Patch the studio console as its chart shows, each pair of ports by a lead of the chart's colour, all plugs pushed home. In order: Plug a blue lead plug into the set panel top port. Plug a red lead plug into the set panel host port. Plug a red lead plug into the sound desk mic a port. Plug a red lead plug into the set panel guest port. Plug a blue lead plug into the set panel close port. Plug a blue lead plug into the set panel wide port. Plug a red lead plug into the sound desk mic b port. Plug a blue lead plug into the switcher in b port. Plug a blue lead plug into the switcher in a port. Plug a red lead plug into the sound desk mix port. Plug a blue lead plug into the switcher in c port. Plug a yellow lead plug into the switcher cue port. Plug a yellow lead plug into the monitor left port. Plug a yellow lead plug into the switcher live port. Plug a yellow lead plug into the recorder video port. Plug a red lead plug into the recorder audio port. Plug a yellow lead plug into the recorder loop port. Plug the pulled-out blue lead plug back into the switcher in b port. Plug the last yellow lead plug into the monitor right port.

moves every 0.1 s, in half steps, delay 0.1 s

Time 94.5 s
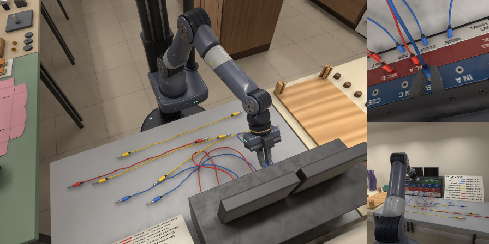C555 R556688334519582446594500534012e498613431

R508496476
R508496476
R510498475
R509498478
hold
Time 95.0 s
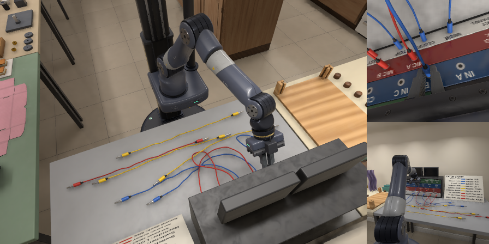C555 R558688330519583447594500534012e500616428

hold
R504496489
hold
hold
R502496495
R500498500496500497514
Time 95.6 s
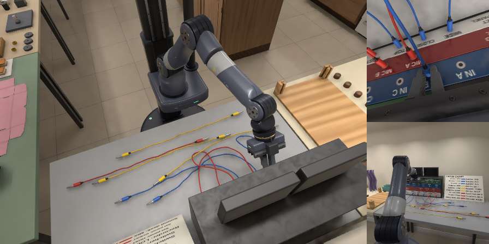C555 R558688330519583447594500534012e500616428

R499498503
hold
hold
R495494503
R475476508500506500500
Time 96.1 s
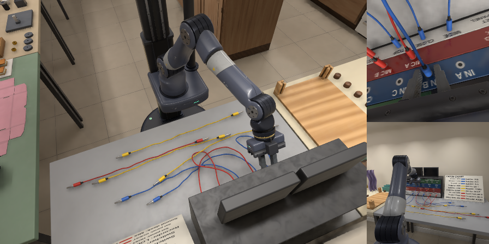C555 R558688330520582446594500534026e500615429

R452458515500514500500
R427458515500522500500
R406470509500528500500
R396484503500532500500
R392494499500534500500
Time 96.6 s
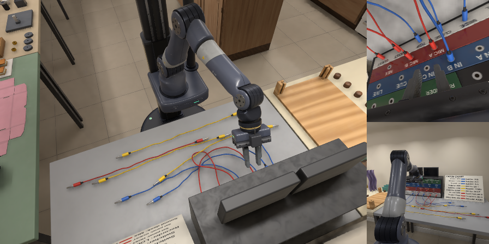C555 R537679332508582443599500513026e491608436

R393502496500534500500
R392506494500534500500
R391510492501534502500
R393514491501534502500
R395514492500534500500
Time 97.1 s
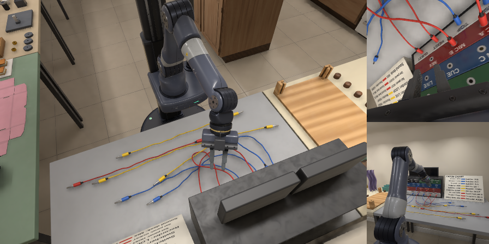C555 R508682330490582444598500482026e483605437

R393516491500534500500
R394518491500532500500
R394522491501534502500
R394522491501534502500
R398522489500534500500
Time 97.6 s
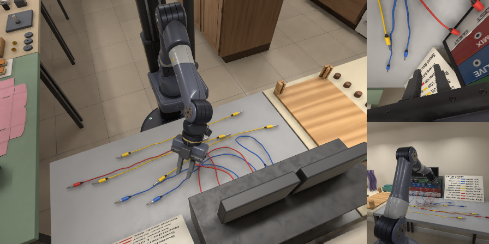C555 R479687327472582450588500452026e478607433

R396524490498534501500
R396526490498534501500
R398526489500534500500
R401528490500534500500
R401530490501532502500
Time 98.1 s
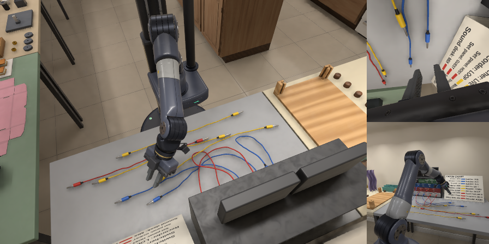C555 R451695323458582462567500426026e471612423

R405532490500532500500
R415534491498532501500
R428532494498530501500
R451524496500524500500
R472516498500516500500
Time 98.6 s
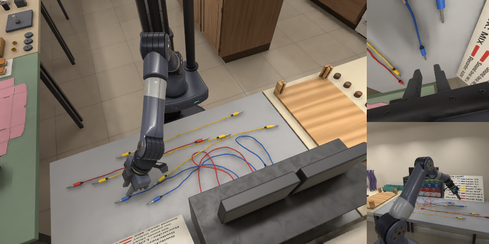C555 R430704320449582475544500410026e464620413

R489508501499508503500
hold
R501498502500500500500
hold
hold
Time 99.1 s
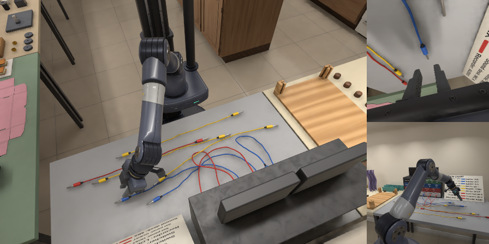C555 R429705320448582477541500409026e464622411

hold
hold
hold
R501498502
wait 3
R493524499
R487550497
R487560496500502500500
R487554497
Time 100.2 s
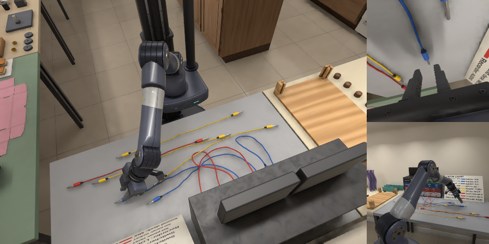C555 R427714319447582477540500408026e463625408

R490544498
R492534497
R495522498
R496512500
R498504501
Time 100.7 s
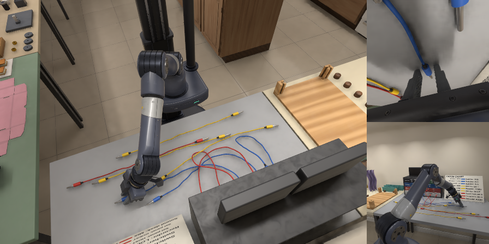C555 R425722319447582477540500408026e462629404

hold
R499500503500500500473
hold
hold
hold
hold
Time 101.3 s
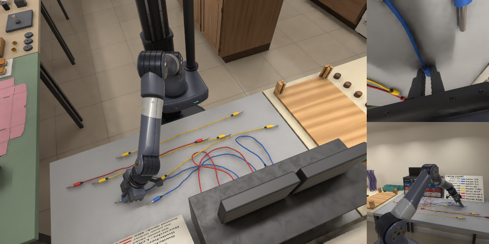C555 R425722319447582477540500408012e462629404

hold
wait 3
R518478504500492500500
R539454510500484500500
R560442517500478500500
R576444522500472500500
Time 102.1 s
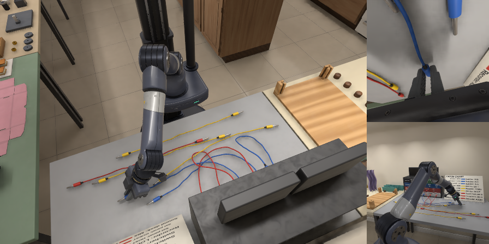C555 R432715320450582472550500413012e465623410

R589448525500472500500
R594452526499472498500
R600456526499472498500
R598460525502472499500
R600462526502472499500
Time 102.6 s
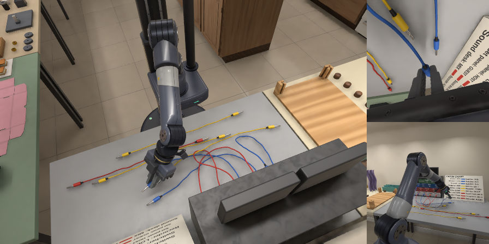C555 R458702327460582459571500430012e474611425

R600462526500472500500
R600464526500472500500
R602466525500472500500
R600470526502472499500
R602470525501472497500
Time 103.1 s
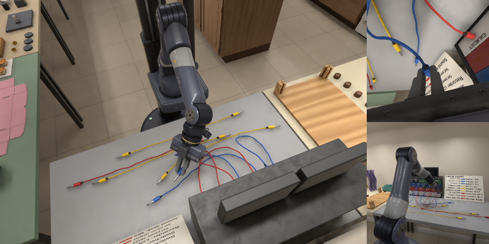C555 R487692334472582450587501451012e480605436

R602472525499472498500
R604472524500472500500
R604474524500472500500
R606476523500470500500
R606478523501470497500
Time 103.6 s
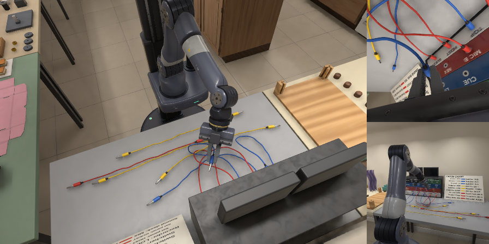C555 R516685341486582444597501477012e486604442

R606480523501472497500
R606480523500472500500
R607484522500470500500
R606490518499472498500
R607494517499472498500
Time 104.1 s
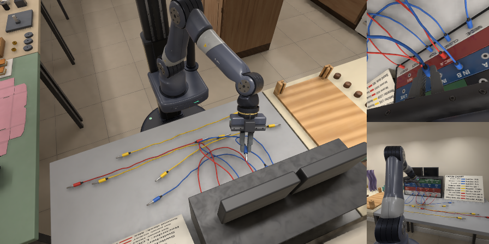C555 R545681347502582442600500504012e493605443

R604500515502472499500
R597508509500470500500
R580518502499472498500
R562526498499474498500
R536524495499482498500
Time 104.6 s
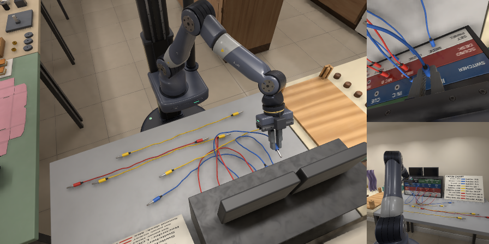C555 R570685349517582445596501530012e503611439

R516518496500488500500
R504508498
hold
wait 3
R497498499
R496498500
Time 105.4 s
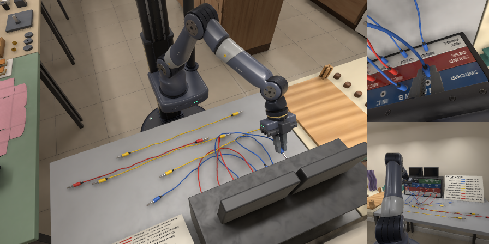C555 R572688349519582446594501535012e504612438

hold
hold
hold
R494498492
R488498481
R487500479
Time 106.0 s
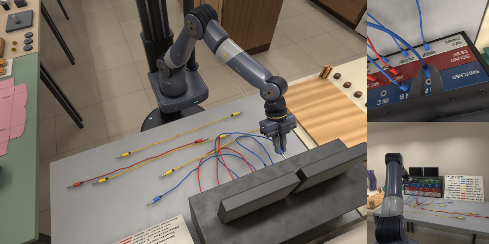C555 R571688347519582446594501535012e504612437

R491498482
R498498483
R503498483
R503500483
R504498482
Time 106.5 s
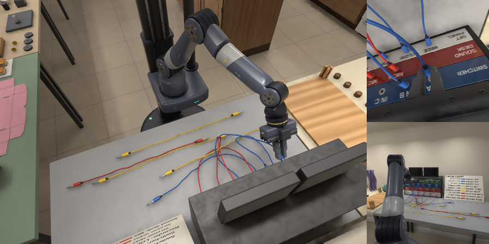C555 R571688341519582446594501534012e505615433

R507496479499500498500
R507496479
R508496476
R508496476
R508496476
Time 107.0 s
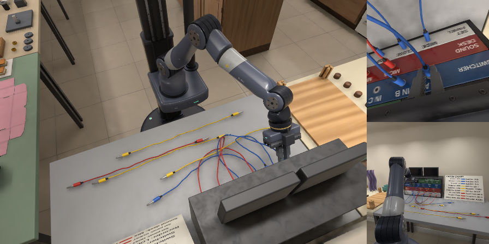C555 R573688337519583447594501534012e507618430

R507496479
hold
R504496489
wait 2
R502496495
R500496500496500497514
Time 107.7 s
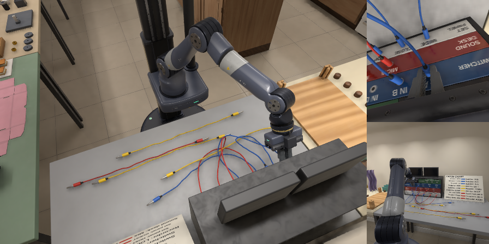C555 R573688335519583447594500534012e508619429

hold
hold
hold
R497496504500498500500
R484478517500492500500
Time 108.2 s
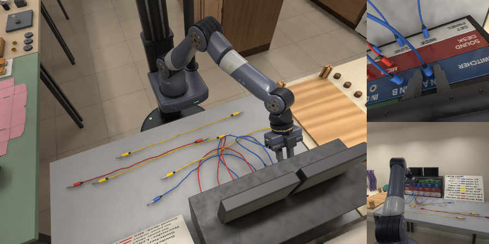C555 R573688335520582447594500535026e507618429

R467462532500484500500
R453462544499476498500
R442476549500468500500
R435490549500464500500
R430500547500464500500
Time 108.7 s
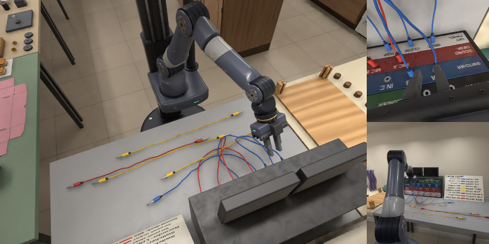C555 R560681346532582453582500557026e493607440

R429510545500464500500
R430516544500464500500
R429520545500462500500
R432522543501462502500
R431526541501462502500
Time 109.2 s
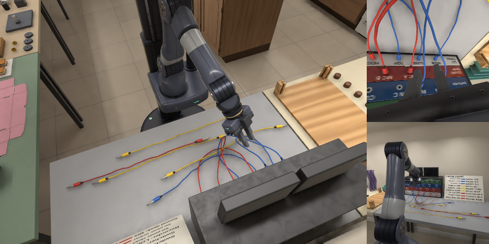C555 R541685358547582466558500581026e481601448

R433530541500464500500
R432530539500464500500
R432532539499464503500
R432534539499462503500
R434536538500462500500
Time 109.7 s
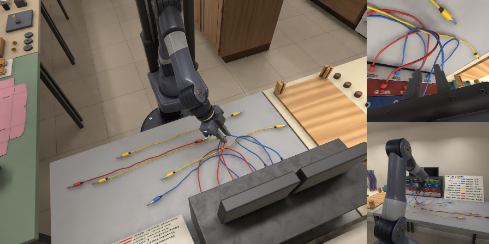C555 R522694369555582484527500596026e474600448

R433538536500464500500
R435540535501464502500
R437542534501462502500
R440544532501462502500
R449540528501464502500
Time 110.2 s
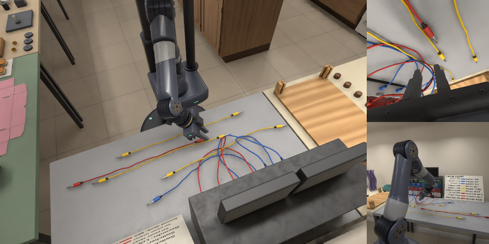C555 R505705378557582504493500600026e469602441

R458538523500466500500
R472528516500474500500
R484520508501482502500
R493508504
R498502501498498501500
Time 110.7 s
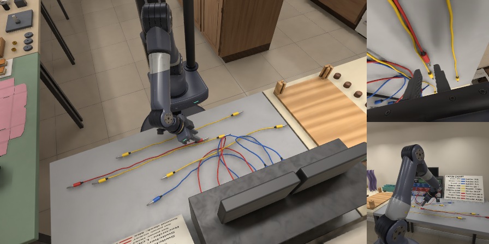C555 R498712382555582517472499596026e467605434

hold
R501498502500500500500
R499502503500500500512
R503514510500496500500
R505528515500494500500
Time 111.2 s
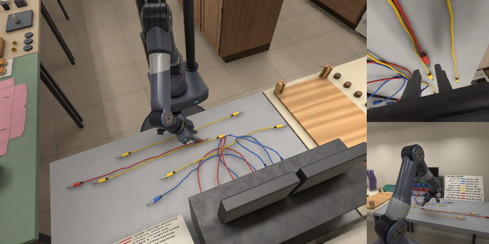C555 R498713383555582517470500595038e467606434

R507532514500496500500
R505530511500498500500
R503520505500498500500
R501514502
R501506502
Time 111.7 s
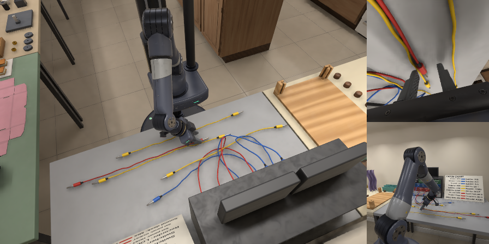C555 R500720385554582519468500595038e468608430

hold
hold
R500500500500500500478
hold
hold
hold
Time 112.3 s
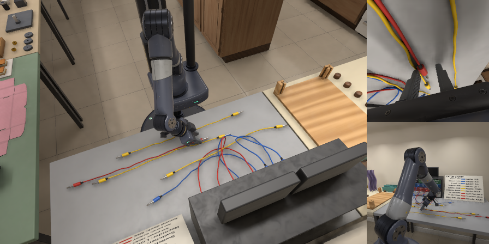C555 R500721385554582519468500595024e468608429

hold
hold
hold
R498502501
R498506501500500500484
hold
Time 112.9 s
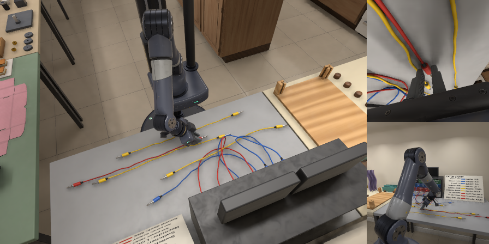C555 R500721385554582519468500595016e468608429

R500502500
hold
hold
hold
R502482495500510500500
R504464489500522500500
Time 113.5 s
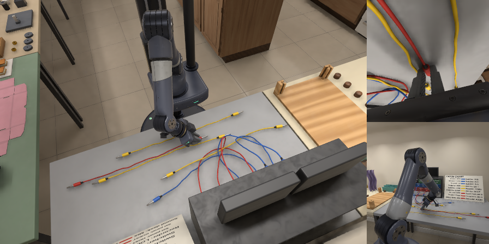C555 R500720384555582517471500596012e468608430

R503456483500530500500
R504456473500534500500
R506458463499536498500
R508458453499538498500
R508460449500538500500
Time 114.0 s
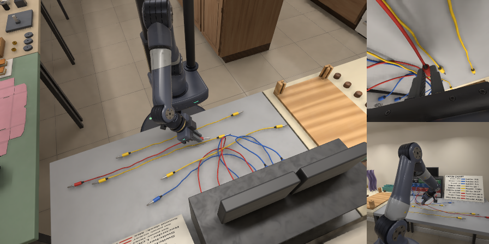C555 R502709376558582499502500600012e468603439

R509464446500536500500
R508468445500536500500
R508472445500536500500
R510476444497536499500
R509478442497538499500
